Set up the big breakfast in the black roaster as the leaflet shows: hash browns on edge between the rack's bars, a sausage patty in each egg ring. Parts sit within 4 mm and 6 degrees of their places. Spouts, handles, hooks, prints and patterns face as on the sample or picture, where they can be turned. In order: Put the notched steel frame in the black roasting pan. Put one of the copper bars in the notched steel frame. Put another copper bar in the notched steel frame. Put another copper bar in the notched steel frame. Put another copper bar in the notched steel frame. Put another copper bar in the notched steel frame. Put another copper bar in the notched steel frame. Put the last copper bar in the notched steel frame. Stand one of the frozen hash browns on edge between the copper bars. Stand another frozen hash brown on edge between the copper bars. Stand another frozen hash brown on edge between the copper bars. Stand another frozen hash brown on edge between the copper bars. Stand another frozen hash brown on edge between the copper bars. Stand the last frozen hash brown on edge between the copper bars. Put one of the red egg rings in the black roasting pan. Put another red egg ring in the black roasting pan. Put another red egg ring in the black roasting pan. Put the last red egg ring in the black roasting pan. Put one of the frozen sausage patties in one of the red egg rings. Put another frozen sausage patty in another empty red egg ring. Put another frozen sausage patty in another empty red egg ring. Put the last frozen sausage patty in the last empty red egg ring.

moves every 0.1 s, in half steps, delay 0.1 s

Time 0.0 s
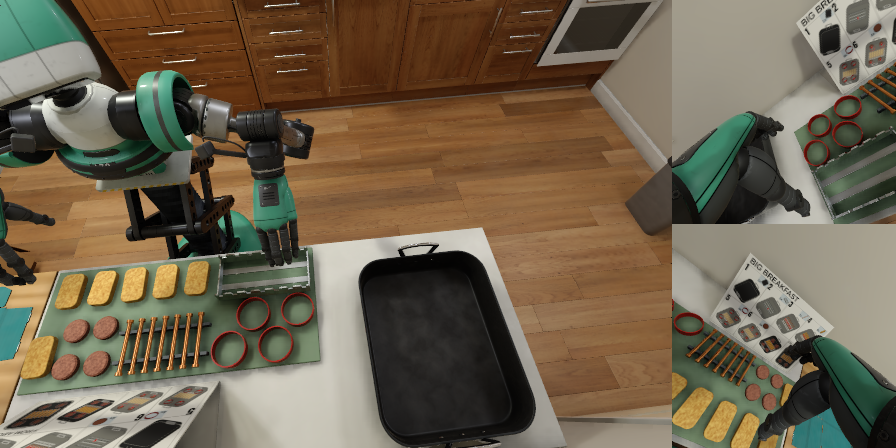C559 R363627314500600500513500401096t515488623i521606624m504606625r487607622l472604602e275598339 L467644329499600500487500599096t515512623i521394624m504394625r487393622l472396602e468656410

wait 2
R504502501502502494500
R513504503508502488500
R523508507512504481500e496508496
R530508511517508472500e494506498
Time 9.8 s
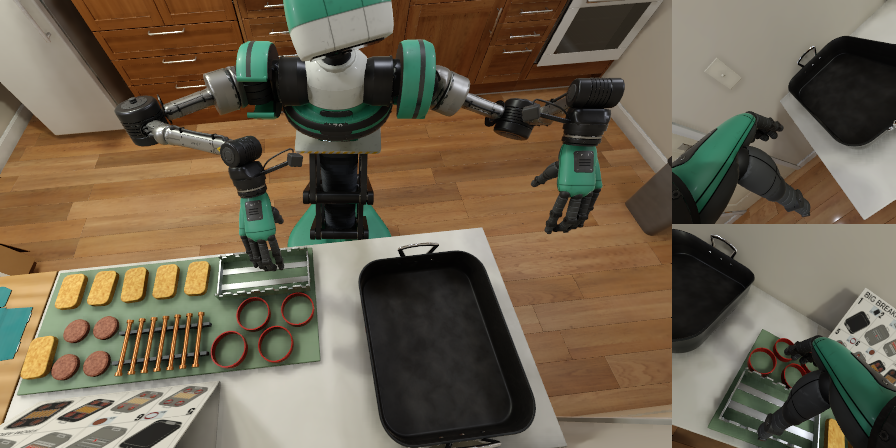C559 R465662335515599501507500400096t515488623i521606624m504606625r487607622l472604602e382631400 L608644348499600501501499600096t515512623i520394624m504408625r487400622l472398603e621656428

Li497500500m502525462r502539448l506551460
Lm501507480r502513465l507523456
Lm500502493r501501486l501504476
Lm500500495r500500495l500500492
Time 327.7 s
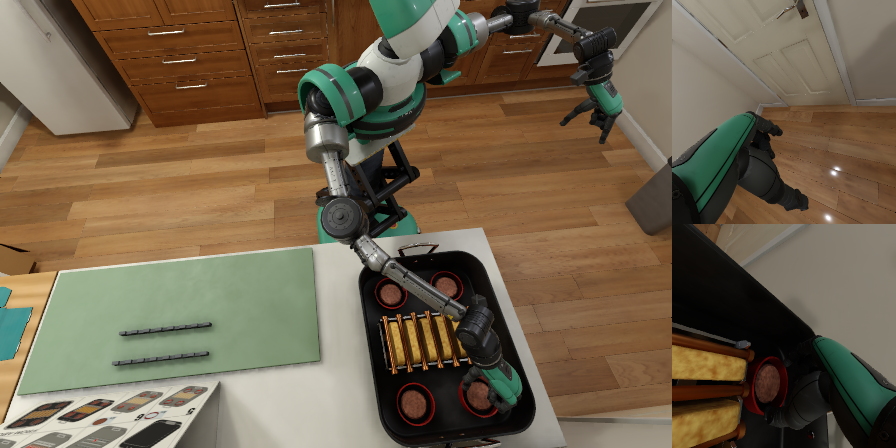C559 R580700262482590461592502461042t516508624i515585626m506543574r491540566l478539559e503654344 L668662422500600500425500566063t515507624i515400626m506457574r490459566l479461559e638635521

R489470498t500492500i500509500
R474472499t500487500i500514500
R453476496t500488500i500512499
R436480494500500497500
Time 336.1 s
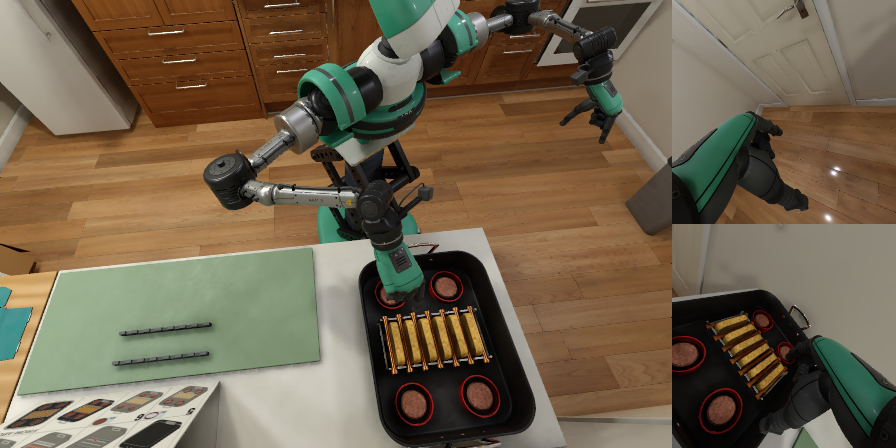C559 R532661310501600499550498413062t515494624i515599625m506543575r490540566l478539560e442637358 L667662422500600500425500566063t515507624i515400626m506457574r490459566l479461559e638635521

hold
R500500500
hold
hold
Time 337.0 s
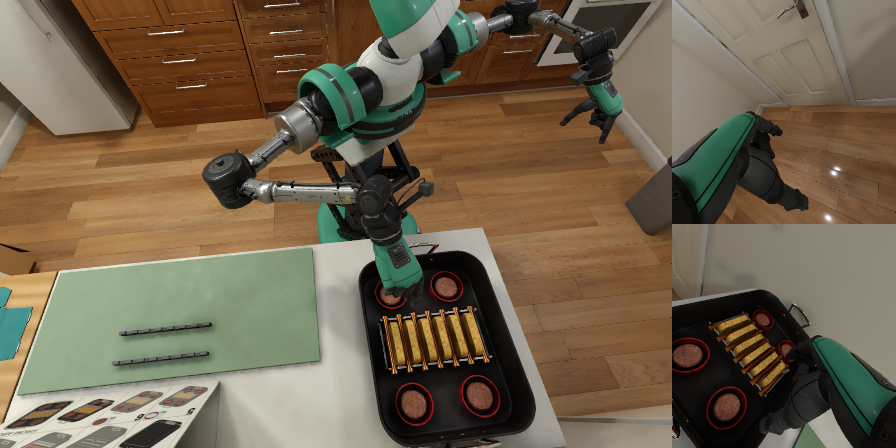C559 R532660311502600500548499413062t515494624i515599625m506543575r490540566l478539560e441636359 L668662422500600500425500566063t515507624i515400626m506457574r490459566l479461559e638635521

done
